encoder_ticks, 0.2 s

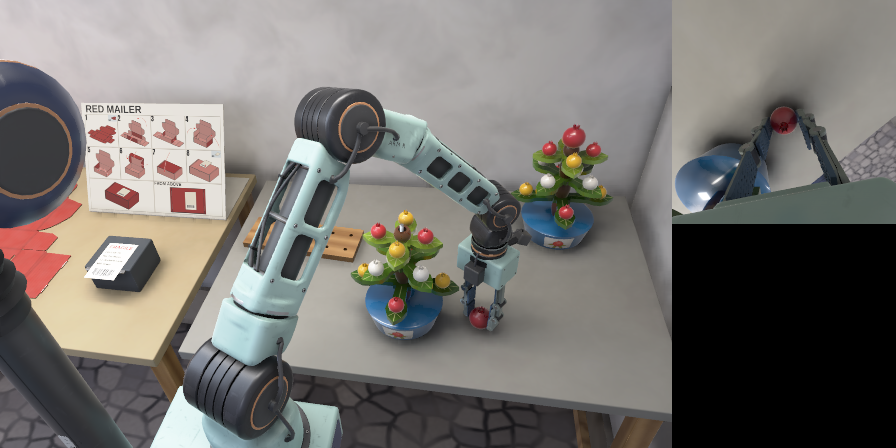R joints 22 41 -24 101 23 42 -23, 414 -326 36, 0 0 -100, -58 -82 0, 44. Torso joints 287. Base. Camera -312 -261 890, 73 22 -64, 20 -97 -10
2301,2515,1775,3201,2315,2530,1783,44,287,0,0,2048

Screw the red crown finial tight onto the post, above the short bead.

2294,2490,1765,3196,2299,2559,1787,34,288,0,0,2048
